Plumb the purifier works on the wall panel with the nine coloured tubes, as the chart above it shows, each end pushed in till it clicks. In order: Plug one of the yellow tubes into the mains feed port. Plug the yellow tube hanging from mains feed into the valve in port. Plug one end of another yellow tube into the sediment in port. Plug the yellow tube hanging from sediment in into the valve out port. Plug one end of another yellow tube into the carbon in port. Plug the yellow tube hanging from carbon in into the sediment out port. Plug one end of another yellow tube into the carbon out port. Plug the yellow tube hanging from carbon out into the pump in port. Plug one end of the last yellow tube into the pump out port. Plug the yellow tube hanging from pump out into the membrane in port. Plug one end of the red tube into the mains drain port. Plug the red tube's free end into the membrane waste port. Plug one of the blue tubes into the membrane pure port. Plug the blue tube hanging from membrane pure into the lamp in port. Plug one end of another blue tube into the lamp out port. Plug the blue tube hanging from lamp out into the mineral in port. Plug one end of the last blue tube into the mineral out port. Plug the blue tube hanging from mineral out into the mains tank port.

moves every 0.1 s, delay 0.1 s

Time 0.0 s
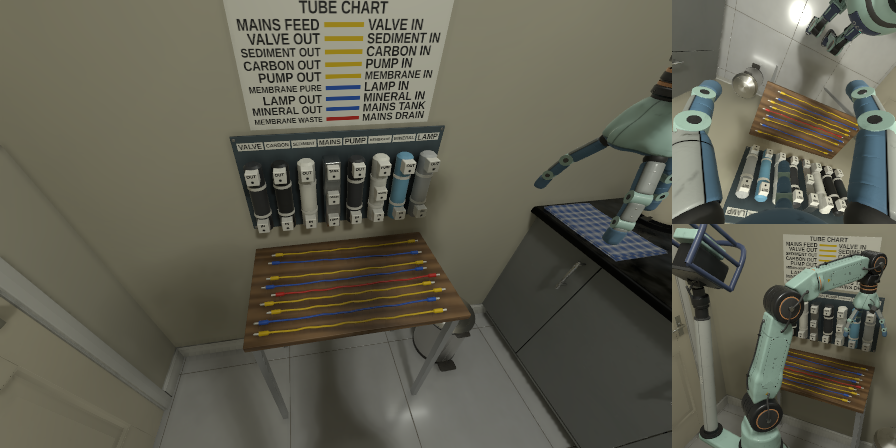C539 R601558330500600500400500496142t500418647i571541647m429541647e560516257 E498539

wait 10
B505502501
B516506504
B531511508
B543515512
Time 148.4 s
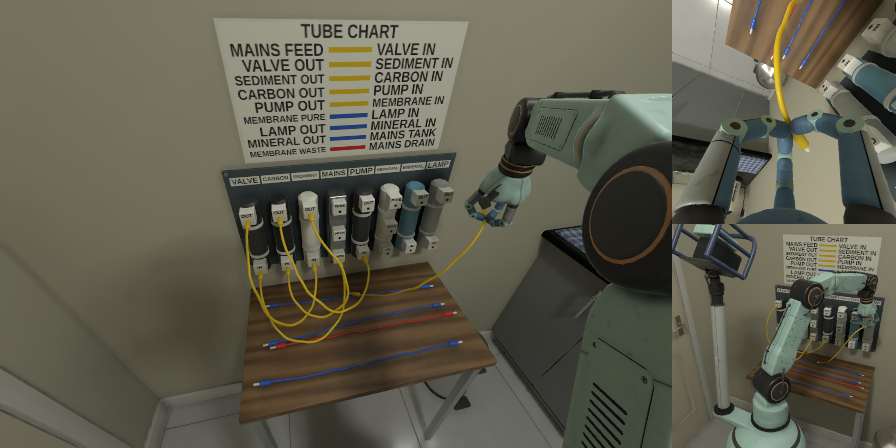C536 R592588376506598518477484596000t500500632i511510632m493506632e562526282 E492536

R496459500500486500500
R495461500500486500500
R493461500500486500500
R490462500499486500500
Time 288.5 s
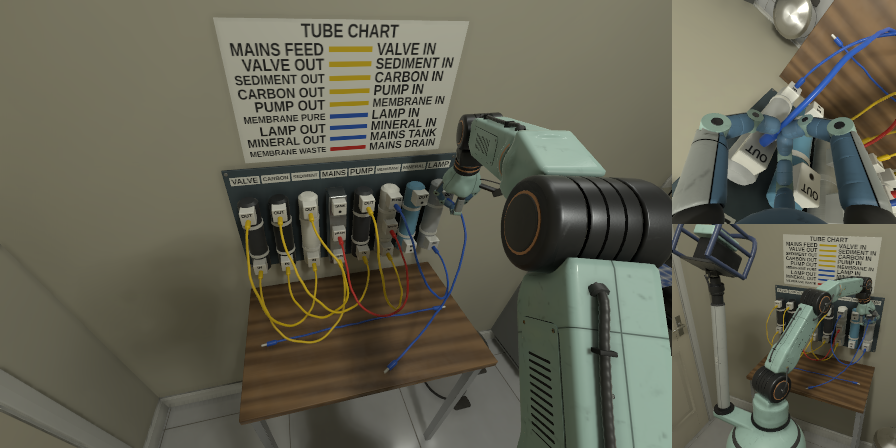C536 R584602405514595528407522470011t500483632i509507631m489507630e561541301 E492536

Rt500497500i510504501
Ri502501501
Rt500501499i498499500
Rt500501500i497499500
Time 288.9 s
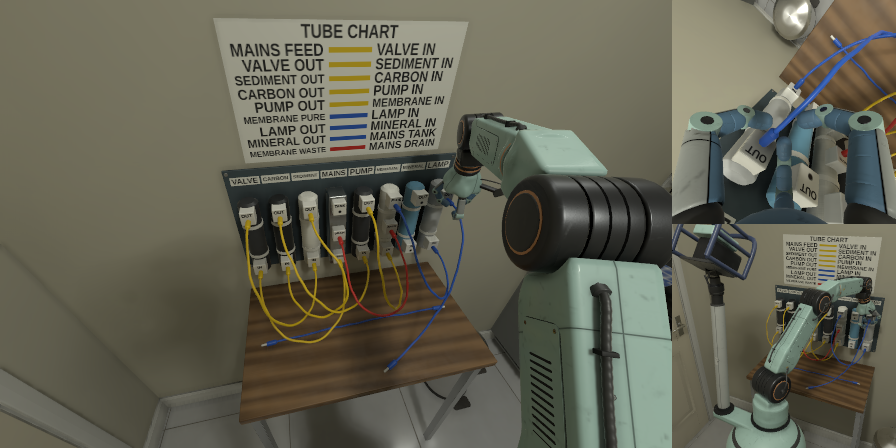C536 R584601405514595528407522470029t500478633i521512633m482511632e561541301 E492536

R500499499
R500498497
R500496494
R501493489
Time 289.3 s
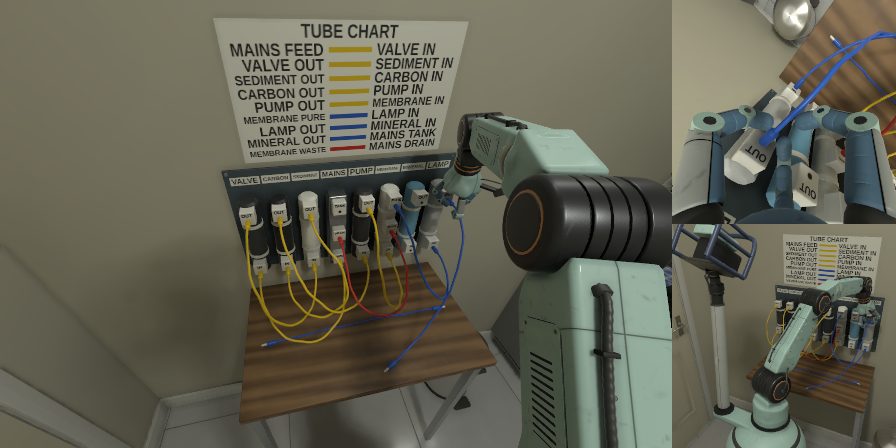C536 R584601404514595528407522470026t500479633i519511632m482511632e561539300 E492536

R501492481499499500500
R502494469498498499500
R502498459497496499500
R501505450496493499500
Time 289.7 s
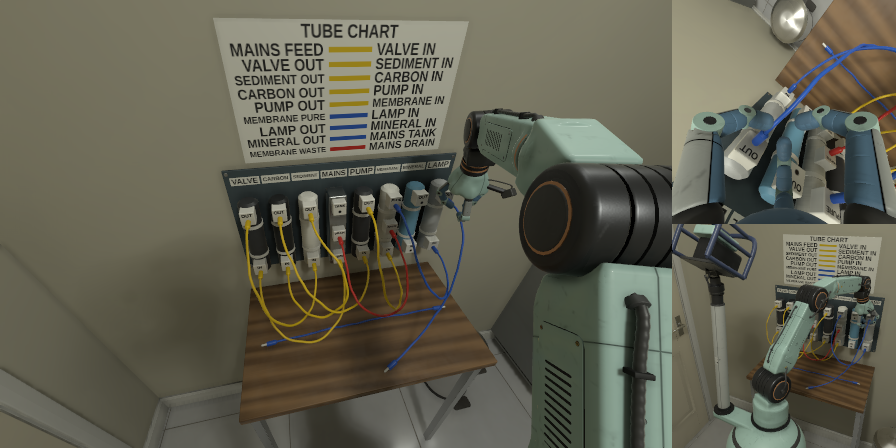C536 R585598393514595527408523468026t500479633i519511632m482511632e559530289 E492536

R498514445495491499500
R495520442494489499500
R492525442493488498500
R489529444492488498500
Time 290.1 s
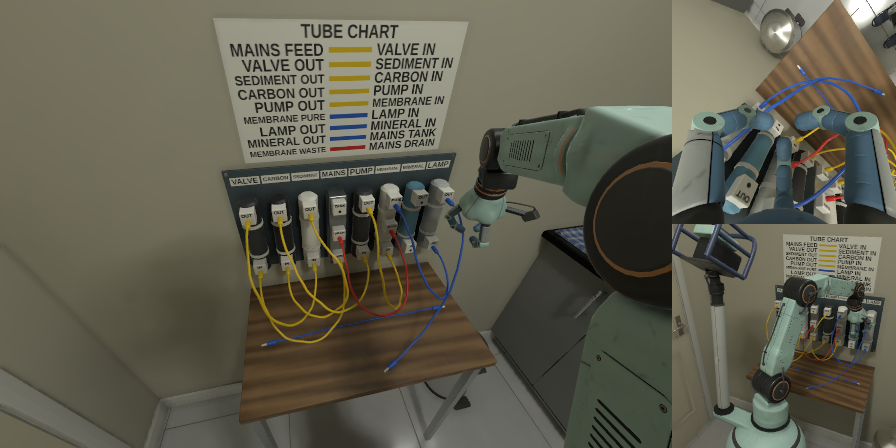C536 R584605370512597522414522453026t500479633i519511632m482511632e556521272 E492536

R484532446492488498500
R480534449492487498500
R476536454492487499500
R470539458493488499500
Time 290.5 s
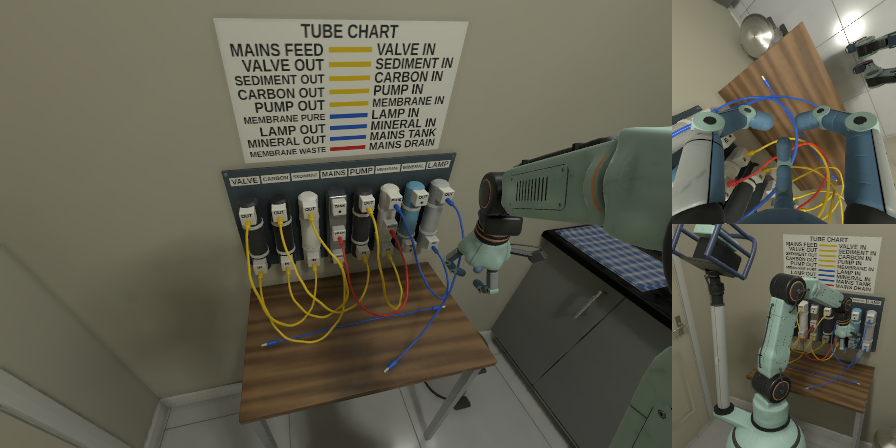C536 R576619346512598514426519436026t500479633i519511632m482511632e552517261 E492536

R467540463493488498500
R463541468493488498500
R460542473493489499500
R457542478495491500500
